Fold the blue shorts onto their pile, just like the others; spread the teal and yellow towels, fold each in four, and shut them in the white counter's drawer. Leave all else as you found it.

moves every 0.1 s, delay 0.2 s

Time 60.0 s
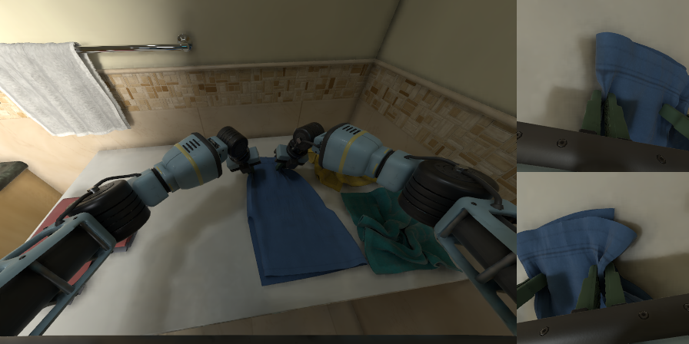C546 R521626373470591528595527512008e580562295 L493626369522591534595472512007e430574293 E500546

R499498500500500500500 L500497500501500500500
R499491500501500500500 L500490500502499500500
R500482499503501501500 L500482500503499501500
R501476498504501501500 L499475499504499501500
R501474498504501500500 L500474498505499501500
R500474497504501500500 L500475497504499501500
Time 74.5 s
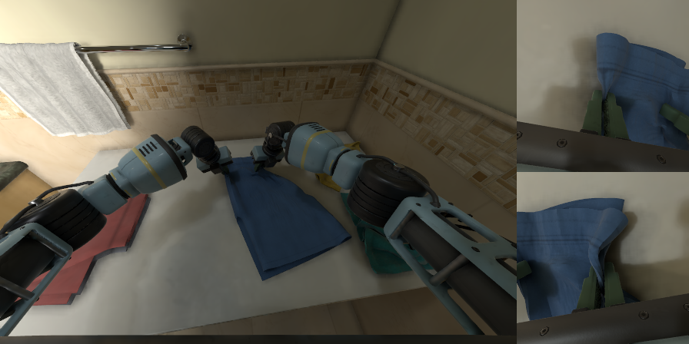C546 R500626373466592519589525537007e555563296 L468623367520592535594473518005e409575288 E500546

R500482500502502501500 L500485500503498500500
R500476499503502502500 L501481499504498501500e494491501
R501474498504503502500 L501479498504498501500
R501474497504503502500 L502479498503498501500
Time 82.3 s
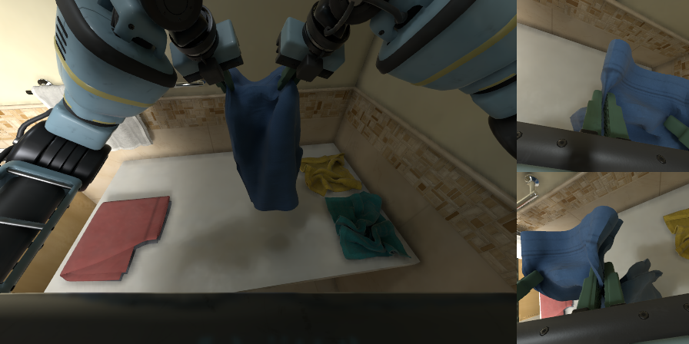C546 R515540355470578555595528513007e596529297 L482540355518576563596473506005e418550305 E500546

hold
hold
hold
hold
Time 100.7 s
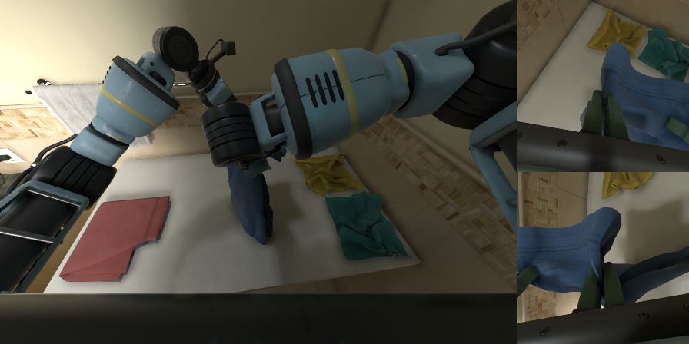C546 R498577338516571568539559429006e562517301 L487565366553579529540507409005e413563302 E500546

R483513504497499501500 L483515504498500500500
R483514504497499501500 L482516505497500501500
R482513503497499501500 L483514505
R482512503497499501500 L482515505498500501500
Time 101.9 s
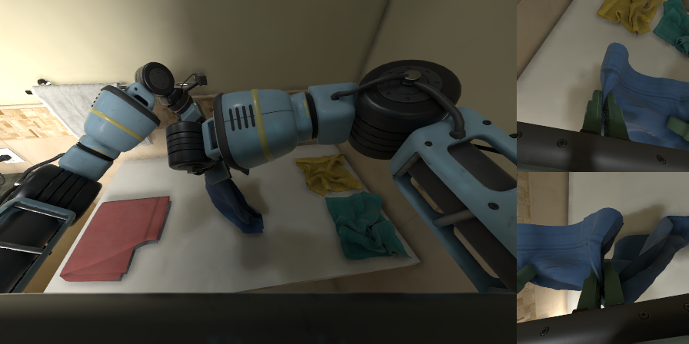C546 R474593343511580559540551424006e542530302 L464584372552583520539498408005e405569297 E500546

R499500500
hold
R500500500
hold
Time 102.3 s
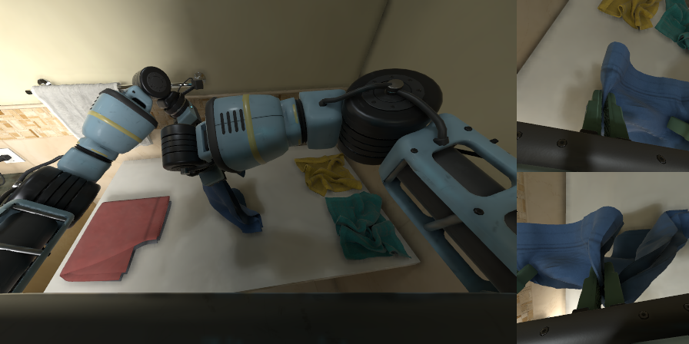C546 R472594343511580558540550423006e540531302 L462586373552584519539497408005e404569297 E500546

hold
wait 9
R504495500 L504494501501501500500
R509489501501501499500 L509488501
R514483502502503499500 L515481502501501500500
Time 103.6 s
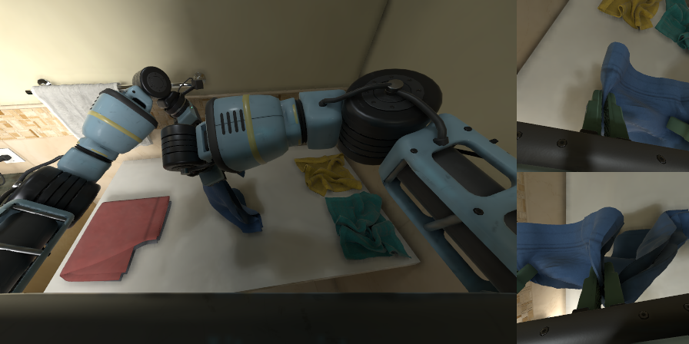C546 R473594343511580558540550423006e541531302 L463585373552583519538497408005e405568298 E500546

R517480503502503499500 L519478502502501500500
R519477503502503498500 L520476503502502499500
R519478503502504498500 L520476503502502499500
R518478503502504499500 L520476503503502499500
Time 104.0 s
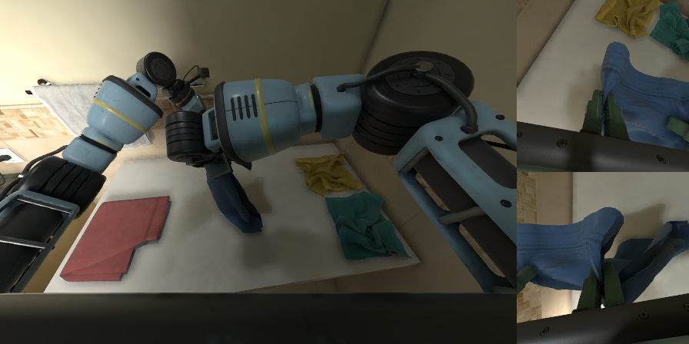C546 R480585344515578560538552424006e546525302 L470576374553583520536499407005e410564301 E500546

R518478504503503499500 L521476503
R519479503503503498500 L522477503502501500500
R519479503502503498500 L522477503502502500500
R519479504502504499500 L521478503502502499500e515481505
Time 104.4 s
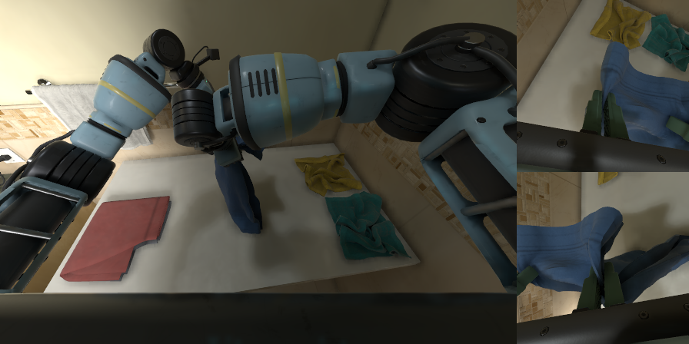C546 R488576346519575563536554424006e552519301 L479566375554582521534502406005e417557304 E500546

R519479504503504499500 L521477503502502499500
R520479504503504498500 L522477503503502499500
R520480504503505498500 L523478503503503499500
R520480505503505498500 L523478504503503498500
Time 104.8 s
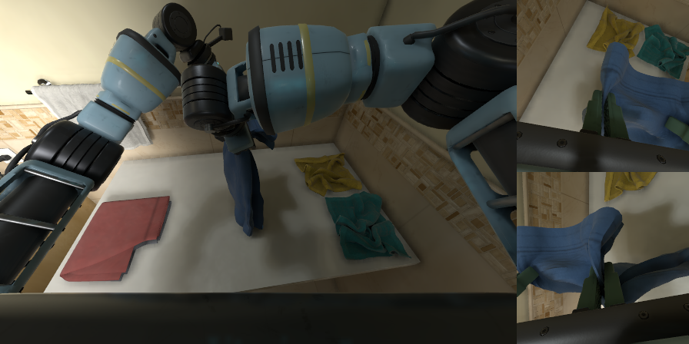C546 R496567347525572564533556424006e558514300 L489556377555580522531504405005e425549306 E500546

R519480505502505498500 L522479505503503498500
R520480505502505499500 L522479505503503499500
R520481504503505499500 L523478504503503499500
R520481505503505498500 L524479505502503498500
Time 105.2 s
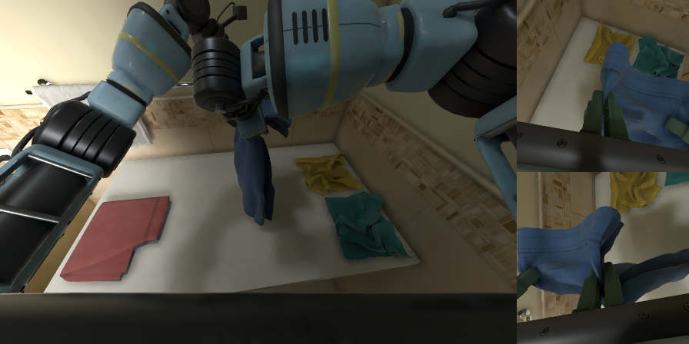C546 R505558350531569565528558424006e563510298 L499547379558578522526508404005e435540307 E500546

R519482505503504498500 L523480505502503498500
R516485504503503499500 L518484504502502499500
R511490503502503499500 L513489503502501500500
R506494502 L507494502
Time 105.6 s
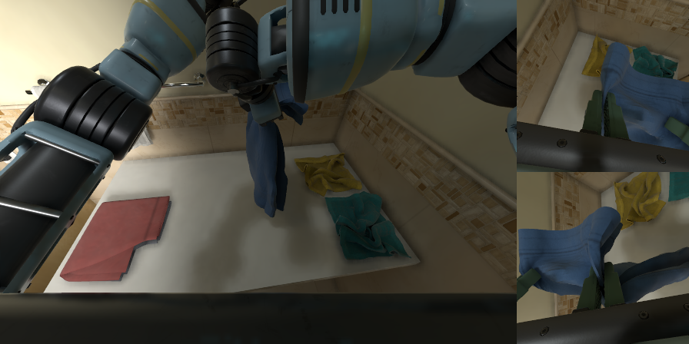C546 R513551352537566566525561425006e567506296 L508538381561576522522510403005e448529304 E500546

hold
hold
hold
hold
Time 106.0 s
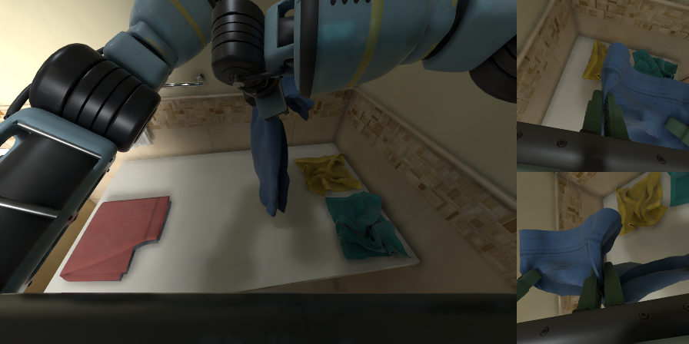C546 R515549352538565566524561425006e568506296 L510537381561576522522511403005e452526303 E500546

hold
hold
hold
hold
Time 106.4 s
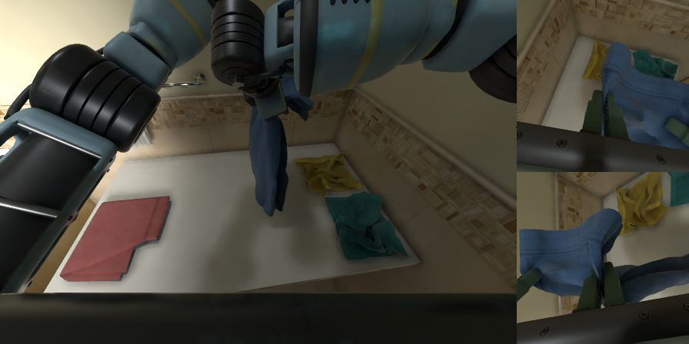C546 R515549352538565566524561425006e568506296 L510537381561576522522511403005e451526303 E500546

hold
hold
hold
hold
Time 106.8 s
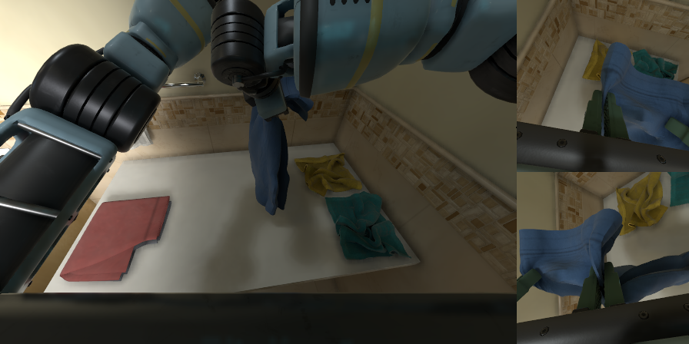C546 R515549352538565566524561425006e568506296 L510537381561576522522511403005e451526303 E500546

hold
hold
hold
hold
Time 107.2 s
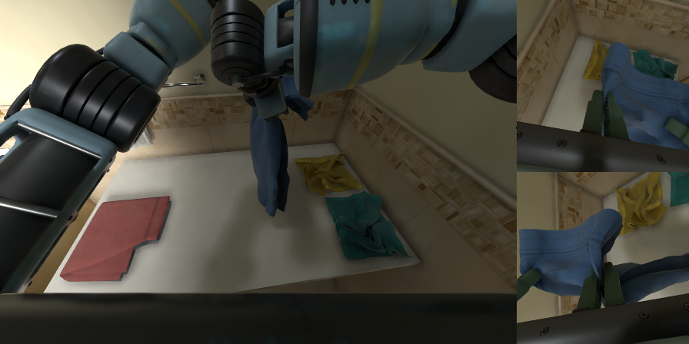C546 R515549352538565566524561425006e568506296 L510537381561576522522511403005e451526303 E500546

hold
hold
hold
hold
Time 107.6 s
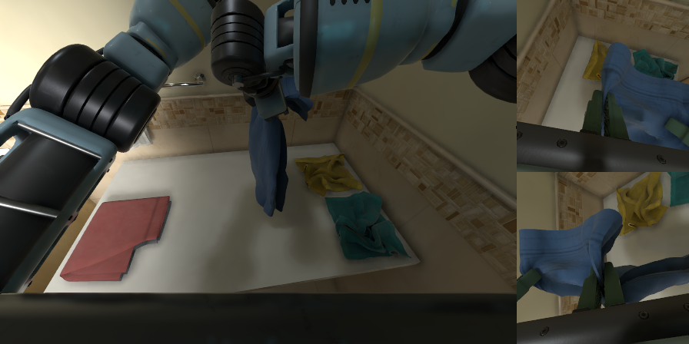C546 R515549352538565566524561425006e568506296 L510537381561576522522511403005e451526303 E500546

hold
hold
hold
hold
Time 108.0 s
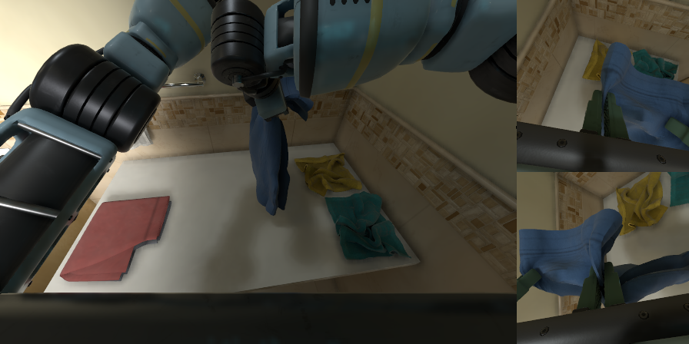C546 R515549352538565566524561425006e568506296 L510537381561576522522511403005e451526303 E500546

hold
hold
hold
hold
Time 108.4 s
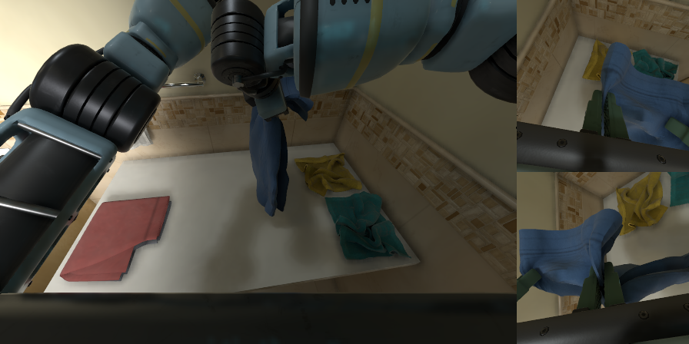C546 R515549352538565566524561425006e568506296 L510537381561576522522511403005e451526303 E500546

hold
hold
hold
hold
hold
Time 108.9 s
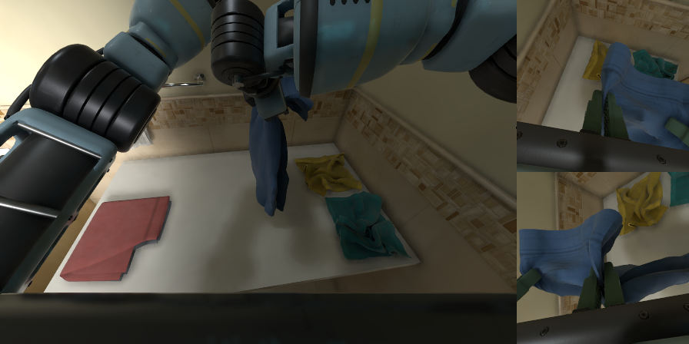C546 R515549352538565566524561425006e568506296 L510537381561576522522511403005e451526303 E500546

hold
hold
hold
hold
hold
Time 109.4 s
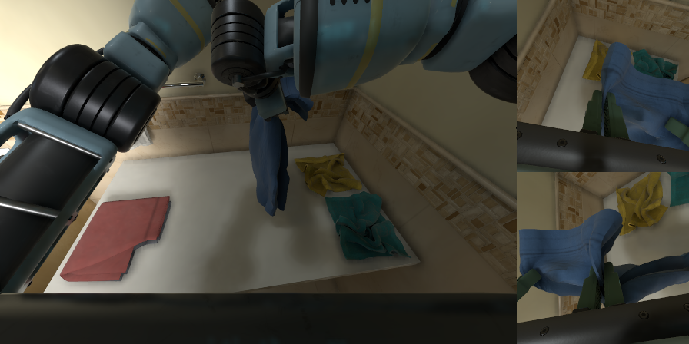C546 R515549352538565566524561425006e568506296 L510537381561576522522511403005e451526303 E500546

hold
hold
hold
hold
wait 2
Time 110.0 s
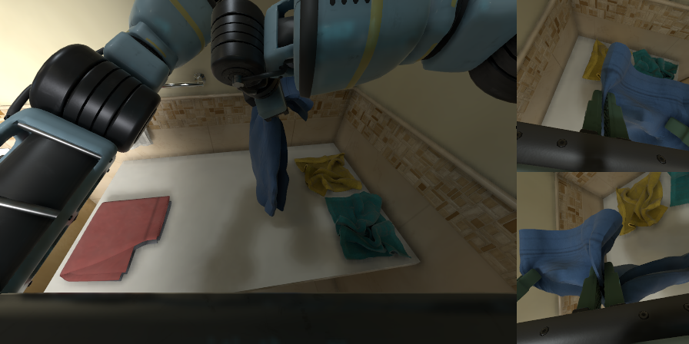C546 R515549352538565566524561425006e568506296 L510537381561576522522511403005e451526303 E500546

R499505498 L499504499
R497511497500499501500 L497510498
R495516496499499502500 L494517497
R493519495499499502500 L493519496500501499500
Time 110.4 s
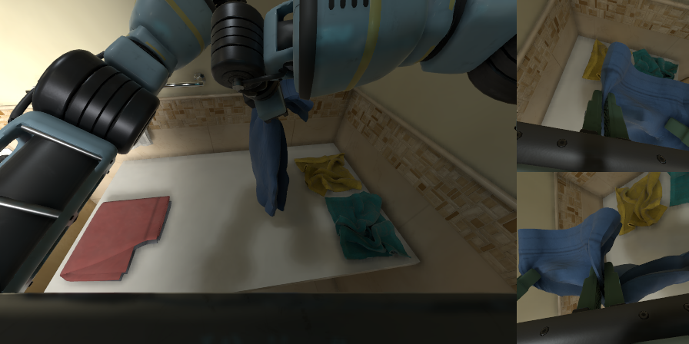C546 R514552351537565566525561425006e567507296 L509539381561576522522511403005e448530304 E500546

R491520493499498502500 L491519494
R489518493499499502500 L489518493499500500500
R487517493499499502500 L487517493499500501500
R486516493499499502500 L486517494499500501500
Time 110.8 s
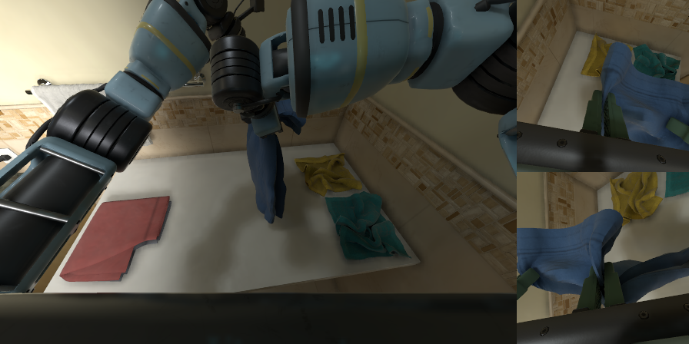C546 R510560349534567565524561425006e566510298 L505547378561576522522510403005e439542307 E500546

R485515492498499502500 L485516494499500501500
R483515492498498502500 L484516493499500501500e479514499
R482514492499498502500 L483515493499500501500
R481514492499499502500 L481515493498500501500
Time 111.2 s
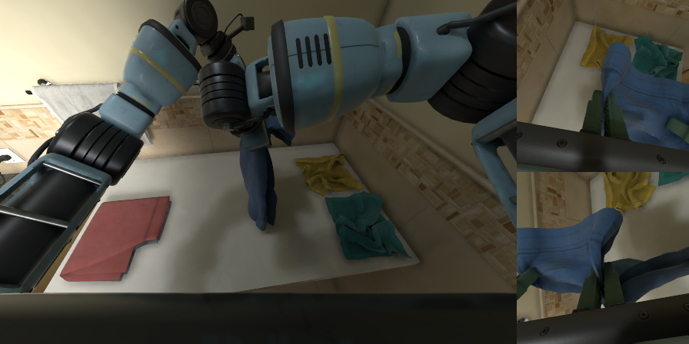C546 R504567346531570565524560424006e562514300 L499555375560577521522509403005e430549307 E500546

R481514492498499502500 L482514493
R482514493498499502500 L482515493499500501500
R482514493499499502500 L482515493499500501500
R483514493499498502500 L483515494499500501500
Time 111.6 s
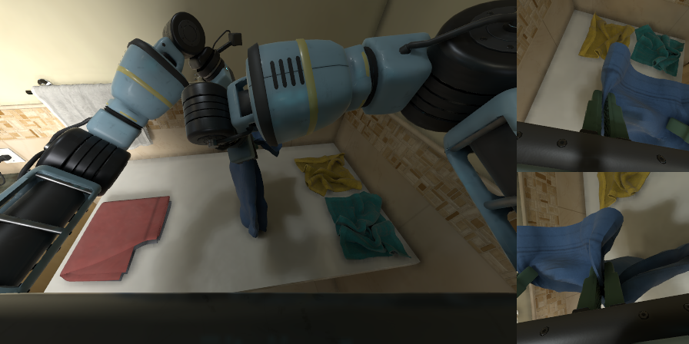C546 R495574343528572564524559423006e555518301 L491562372559579519522508403005e422556305 E500546

R483514493498498502500 L483515494498500501500
R483514493497498501500 L484515494498500501500
R483514493497499501500 L484516494498500501500
R484514492498499502500 L483516494497499501500
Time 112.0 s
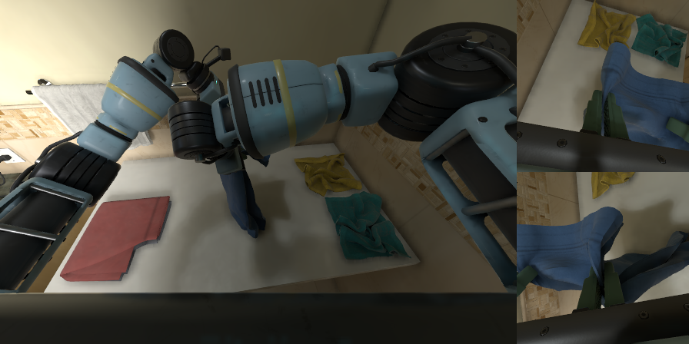C546 R488580340524574562525557422006e549522302 L484569370557580518522506403005e415561303 E500546

R484514493498498502500 L483516494497499501500
R484513493497498502500 L484516494
R484513493497498502500 L483516495498500500500
R483513493497498502500 L483516495497500501500
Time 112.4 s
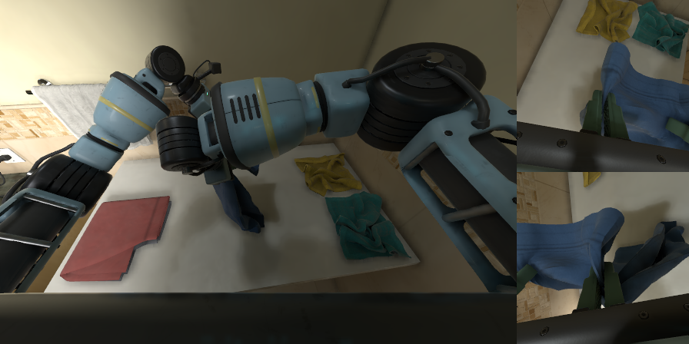C546 R481586337521577560526555420006e544526302 L476576367556581515523503403005e409566300 E500546

R483513494497499501500 L483515494497500501500
R484513494497499501500 L483515494498500501500
R484513493498498502500 L483515495498499501500
R484512493498498502500 L484515495498499501500
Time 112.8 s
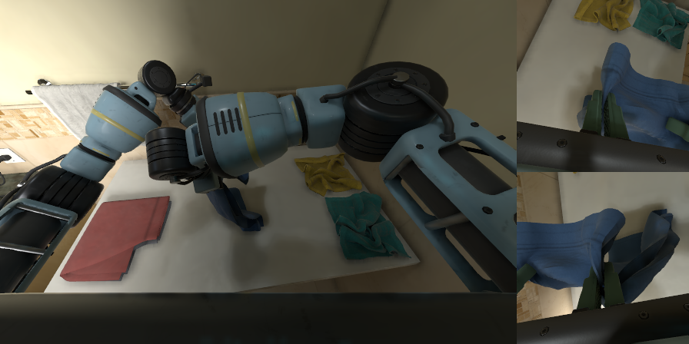C546 R473592334518580557526552419006e538530301 L469583364555582512523499403005e404570297 E500546

R487509495498499502500 L487512496498500501500
R491507496498499501500 L490509497
R495504498 L495504499
R498501499 L499502499
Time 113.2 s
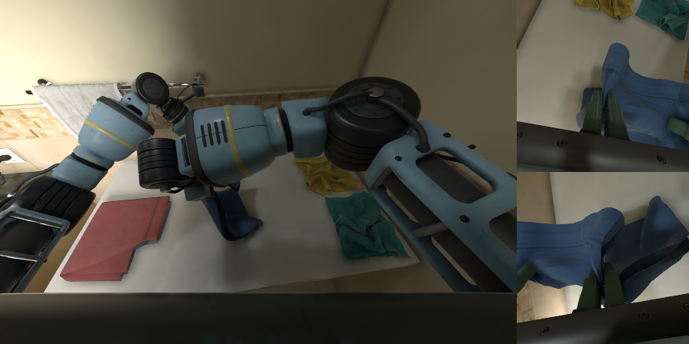C546 R468597332515582555527550418006e534534301 L463588363554583510523497403005e401573294 E500546

L500500500
hold
hold
hold
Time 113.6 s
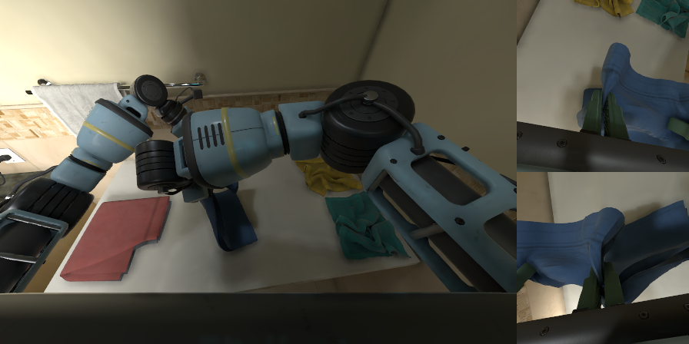C546 R467597332515582555527550418006e534534301 L462589363554583510523497403005e400573294 E500546

hold
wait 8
Re502505502
Re504516504
Re505525505
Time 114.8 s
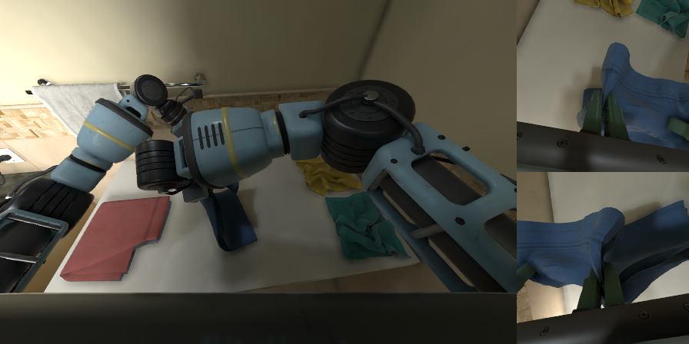C546 R467597332515582555527550418006e534535301 L462589363554583510523497403005e400573294 E500546

Re504527503
R500500500e503527502
R500499500e502519501
Re501510500
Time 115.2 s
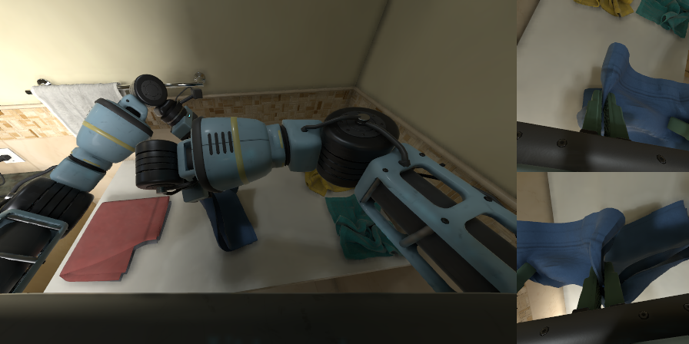C546 R467597332515582555527550418006e536546302 L462589363554583510523497403005e400573294 E500546

hold
hold
hold
hold
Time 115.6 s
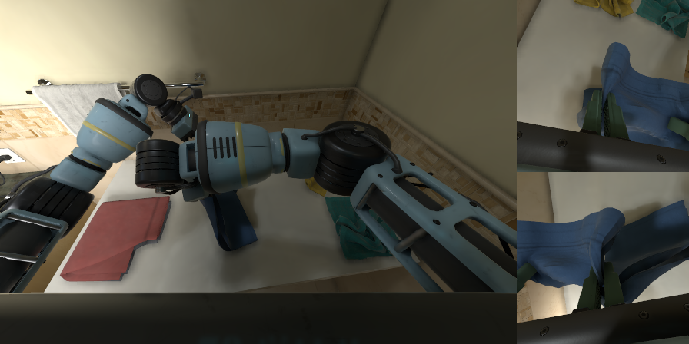C546 R467597332515582555527550418006e536549302 L462589363554583510523497403005e400573294 E500546

B500501500
B499504499
B498508498
B497511497
B496515496
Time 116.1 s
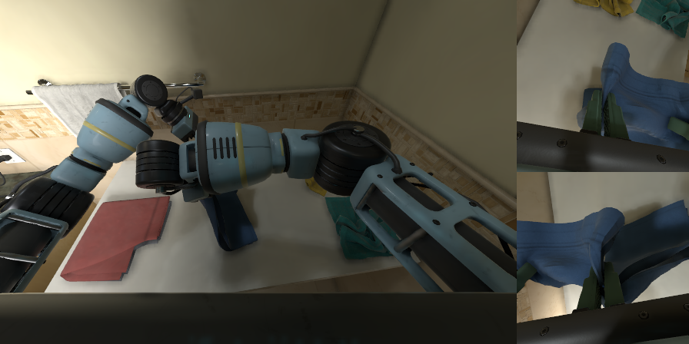C546 R467597332515582555527550418006e535548302 L462589363554584510523497403005e399573294 E500546

B495519495
B494522494
B493526493
B493529493
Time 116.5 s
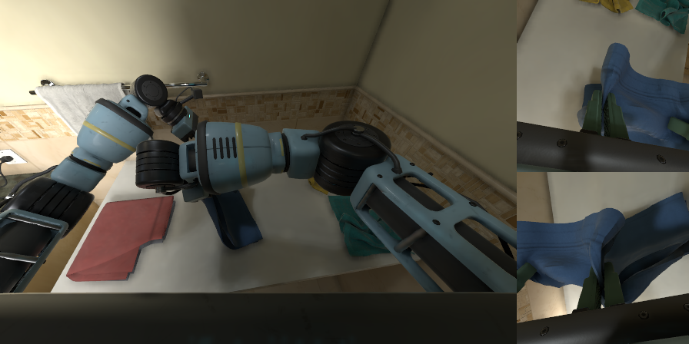C546 R467597332515582555527550418006e534548302 L462589363554584510523497403005e399573294 E500546

B492531492
B492533491
B491535491
B491536491
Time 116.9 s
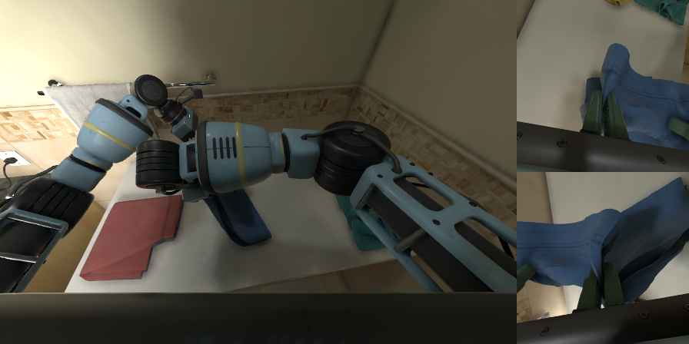C546 R467597332515582555527550418006e534548302 L462589363554583510523497403005e399573294 E500546

B490537490
B490537490
B490538490
B491538490
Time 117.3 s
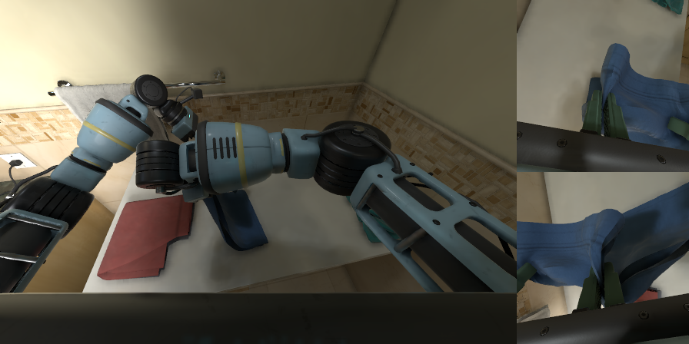C546 R467597332515582555527550418006e534548302 L462589363554583510523497403005e399573294 E500546

B491537490
B491536491
B491535491
B491533492
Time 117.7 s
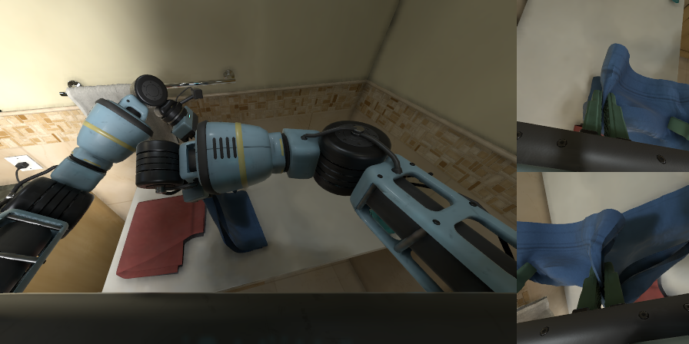C546 R467597332515582555527550418006e534548302 L463589363554583510523497403005e399573294 E500546

B492530492
B493528493
B494525493
B495522494
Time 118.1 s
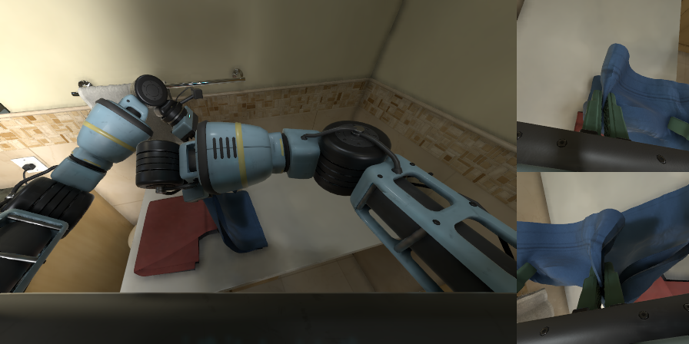C546 R467597332515582555527550418006e535548302 L463589363554583510523497403005e399573294 E500546

B495519495
B496515496
B497511497
B498507498
